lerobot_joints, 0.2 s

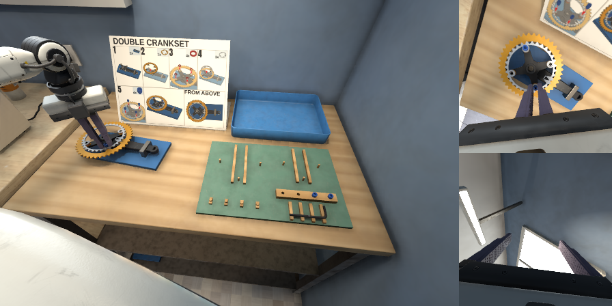R joints 167 -6 147 8 89 57 -125, 385 -15 1883, 63 71 32, 44 2 -90, 128. L joints 94 85 -99 90 -90 85 54, 394 548 931, 0 0 -100, 76 -64 0, 12. Torso joints 391. Base. Head 22 48. Camera 143 30 1359, 62 26 -74, 38 -92 0
{"right_j1.pos": 167.1, "right_j2.pos": -6.4, "right_j3.pos": 146.8, "right_j4.pos": 8.5, "right_j5.pos": 88.9, "right_j6.pos": 57.4, "right_j7.pos": -124.6, "right_grip.pos": 100, "left_j1.pos": 94.0, "left_j2.pos": 85.4, "left_j3.pos": -98.9, "left_j4.pos": 89.6, "left_j5.pos": -89.7, "left_j6.pos": 85.2, "left_j7.pos": 54.0, "left_grip.pos": 9, "t1.pos": 391.2, "forward.pos": 0.0, "left.pos": 0.0, "turn_left.pos": 0.0, "pan.pos": 22.4, "tilt.pos": 47.9}

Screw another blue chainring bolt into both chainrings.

{"right_j1.pos": 168.0, "right_j2.pos": -7.0, "right_j3.pos": 147.2, "right_j4.pos": 10.6, "right_j5.pos": 89.3, "right_j6.pos": 57.3, "right_j7.pos": -125.9, "right_grip.pos": 100, "left_j1.pos": 97.6, "left_j2.pos": 85.4, "left_j3.pos": -102.8, "left_j4.pos": 89.6, "left_j5.pos": -89.5, "left_j6.pos": 84.8, "left_j7.pos": 28.4, "left_grip.pos": 5, "t1.pos": 391.4, "forward.pos": 0.0, "left.pos": 0.0, "turn_left.pos": 0.0, "pan.pos": 22.4, "tilt.pos": 47.9}
